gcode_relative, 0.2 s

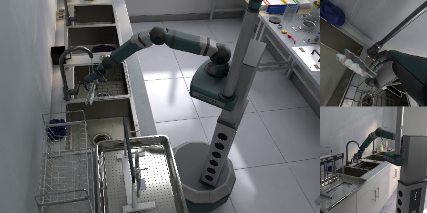R 735 262 72, 0 -3 -100, 92 38 -1, 26, tips 15 25 125, 24 68 125, 6 65 126. Base. Camera -214 1374 1376, 28 -65 -71, -89 -45 7

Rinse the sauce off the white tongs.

G91 G1 X-1.6 Y3.5 Z-0.2 A0.6 B-0.1 C-0.4 S11.4
